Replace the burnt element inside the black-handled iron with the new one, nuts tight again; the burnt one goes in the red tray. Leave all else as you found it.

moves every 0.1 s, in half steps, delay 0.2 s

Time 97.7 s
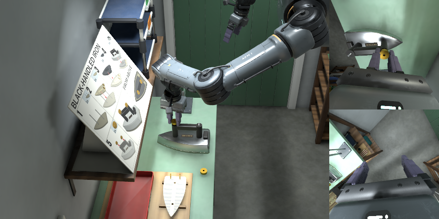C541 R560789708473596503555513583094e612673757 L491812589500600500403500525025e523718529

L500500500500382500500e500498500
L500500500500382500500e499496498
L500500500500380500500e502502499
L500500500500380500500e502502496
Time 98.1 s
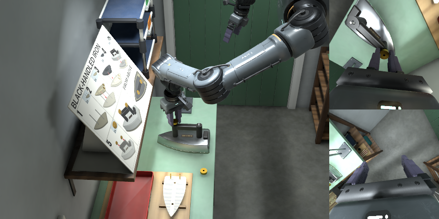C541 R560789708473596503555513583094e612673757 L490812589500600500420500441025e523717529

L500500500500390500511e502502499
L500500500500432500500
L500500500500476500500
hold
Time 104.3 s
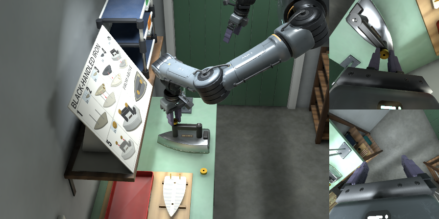C541 R560789708473596503555513583094e612673757 L490811589500600500418500443025e523717529

hold
hold
L500482500500502500500e494480494
L504470495500510500500e490464488
L520480475500538500500e499470468
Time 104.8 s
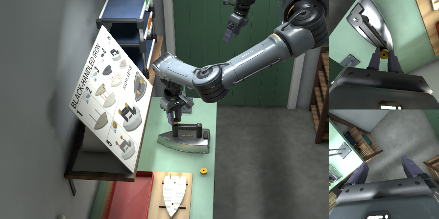C541 R560789708473596503555513583094e612673757 L490810589500600500418500442025e522716529

L543500456500568500500e512482448
L558514442500588500500e519484436
L560520438499600498500
L561522435499604498500
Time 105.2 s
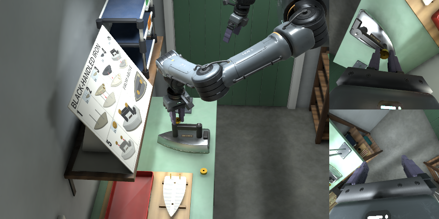C541 R560789708473596503555513583094e612673757 L495807584499600500405499468025e522710522

L562522437502604499500
L562524437502604499500
L557532440500604500500
L543552456500604500500
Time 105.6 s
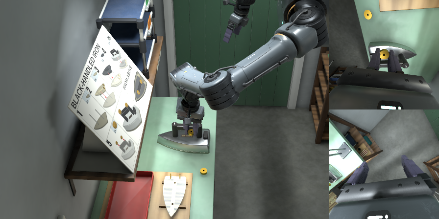C541 R560789708473596503555513583094e612673757 L509811570500600500410500543025e528707508

L530574472500602500500
L515586486500594500500
L506588494501580502500
L500568500501556502500
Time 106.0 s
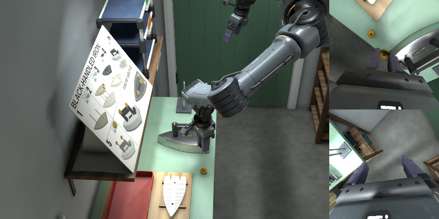C541 R560789708473596503555513583094e612673757 L518823560500600500466500594025e532708502

L500546500500530500500
L497528499500512500500
L500518500501504502517
L500508500
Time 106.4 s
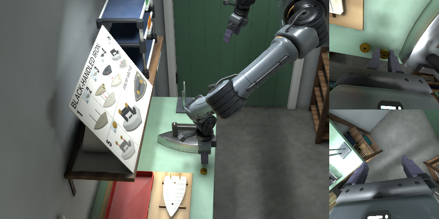C541 R560789708473596503555513583094e612673757 L519838559500600500509500600025e531715508

L500502500500500500500
hold
hold
hold
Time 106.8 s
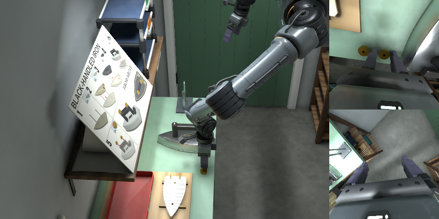C541 R560789708473596503555513583094e612673757 L519841559500600500511500599042e531716509

L500480500
L500458500499500503508
L494430499500500512500e501456468
L494406502503500519500e510446456
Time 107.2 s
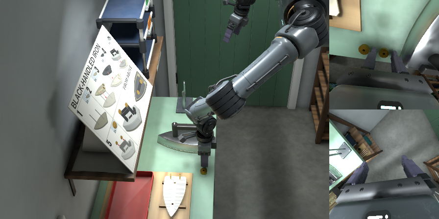C541 R560789708473596503555513583094e612673757 L519838560500600500511500599042e531715508

L491390508503500527500e516442450
L488390522503500531500e512452464
L477412557504500536500e490478504
L470442590504500540500e465506546
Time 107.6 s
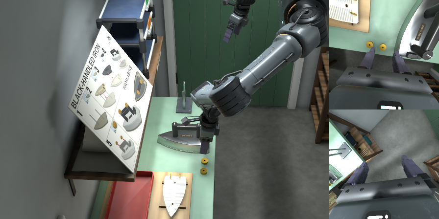C541 R560789708473596503555513583094e612673757 L518816561483599502511500599050e533704499

L468474603504500536500e454526577
L475492594504500528500e460534580
L481498567503500519500e476528560
L488500541501500513500e486518537
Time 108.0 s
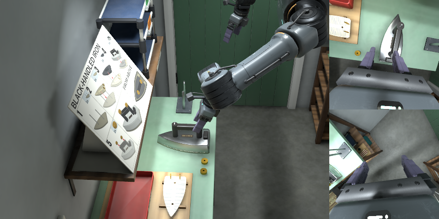C541 R560789708473596503555513583094e612673757 L511806579458590505511500599050e528704507

L495500518
hold
hold
hold
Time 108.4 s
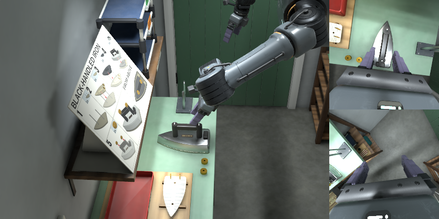C541 R560789708473596503555513583094e612673757 L509806587450587506511500599050e524708516

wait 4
L499502498
hold
hold
hold
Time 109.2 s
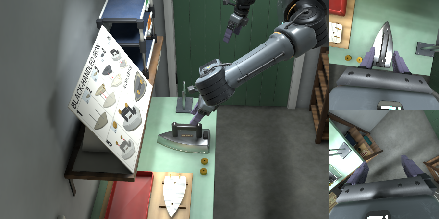C541 R560789708473596503555513583094e612673757 L509806587450587506512500599050e524708516

L494510502
L487524501
L479538501
L473548503
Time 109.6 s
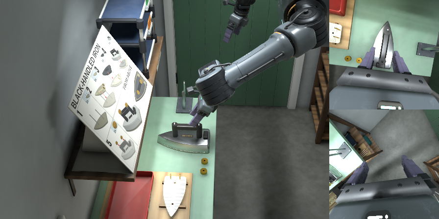C541 R560789708473596503555513583094e612673757 L508808587450587506511500599050e524708516

L474548504
L478540502
L482528502
L489518502
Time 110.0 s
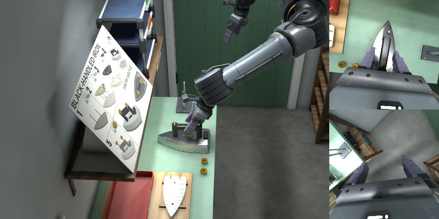C541 R560789708473596503555513583094e612673757 L503818587450587506511500599050e524711519

L496508500
hold
L500500500
L500500500500502500460
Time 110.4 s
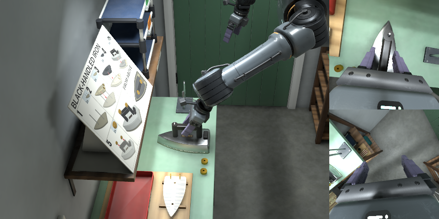C541 R560789708473596503555513583094e612673757 L501821588450587506511500599050e524712521

L500500500500502500460
L500500500500500500460
hold
hold
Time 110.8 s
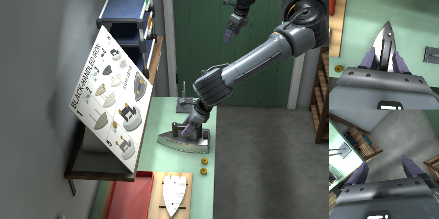C541 R560789708473596503555513583094e612673757 L501821588450587506512500599050e524712521

L500500500500500500464
hold
hold
hold
hold
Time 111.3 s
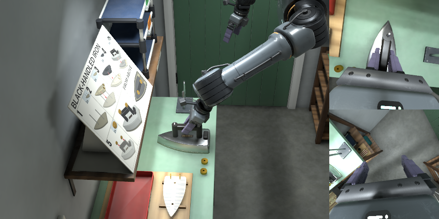C541 R560789708473596503555513583094e612673757 L501821588450587506512500599027e524712521

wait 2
L500488500
L500472500
L499452498e497476488
L500434500e495468484
L500418500e497466483
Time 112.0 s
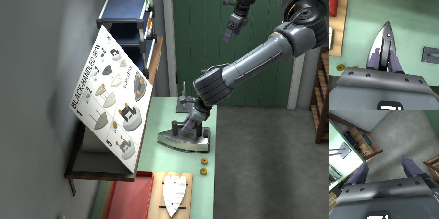C541 R560789708473596503555513583094e612673757 L501817588451587506512500599027e524711520

L499410498e497464483
L500414500e495466489
L500428500e494468499
L498448501
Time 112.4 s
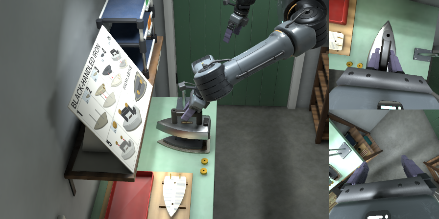C541 R560789708473596503555513583094e612673757 L501799587451587506512500599027e523704516

L498468501
L500486500
hold
hold
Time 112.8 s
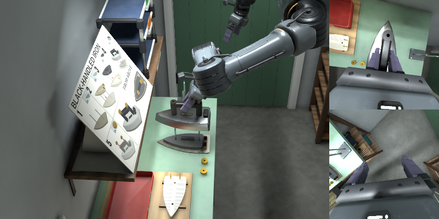C541 R560789708473596503555513583094e612673757 L501790588451587506512500599027e522698515

hold
L500498500
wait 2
L502498518
L503498538
L505498563
L508500580
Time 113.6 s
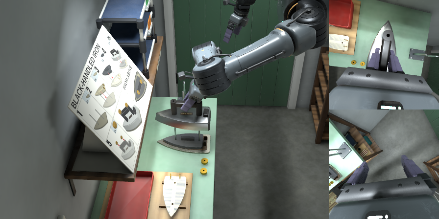C541 R560789708473596503555513583094e612673757 L501789589450587506512500599027e521699517

L511504592e474500611
L509512593e478490615
L506538577e494514591
L506568555e508546557
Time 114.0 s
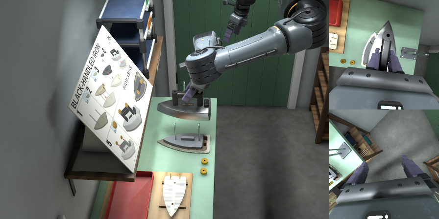C541 R560789708473596503555513583094e612673757 L503790605451587506512500599027e516701536

L507588529e517562527
L503592508
L501586497
L500574496
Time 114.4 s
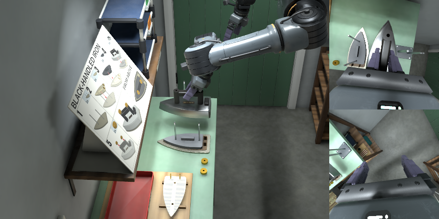C541 R560789708473596503555513583094e612673757 L504803618450587506512500599027e517708551

L501554497
L501534497
L499518498
L499512498500500500523
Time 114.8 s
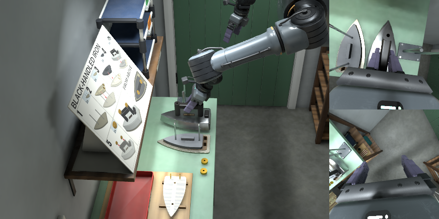C541 R560789708473596503555513583094e612673757 L504820618450587506512500599027e520716553

hold
hold
hold
hold
